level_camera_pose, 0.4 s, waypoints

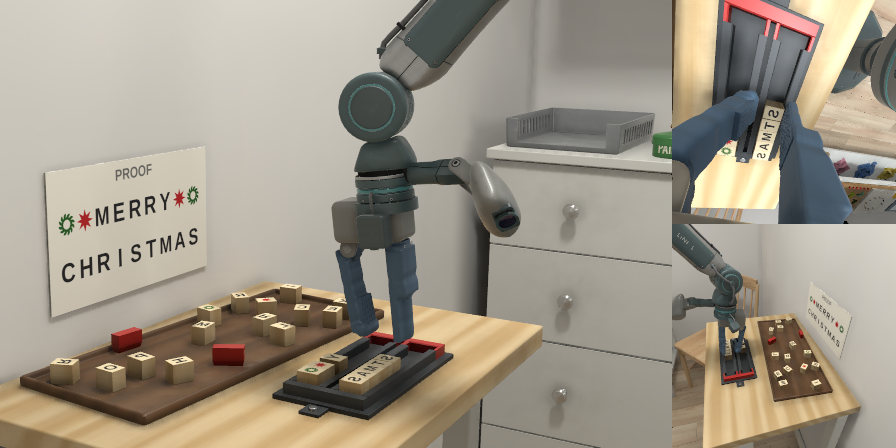R 74 333 1061, 11 99 -6, 87 -13 -48, 30. Camera 394, 0 20 98, 100 -1 0
R518583515511599494587487452030

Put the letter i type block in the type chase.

R510583537510599495588488455030
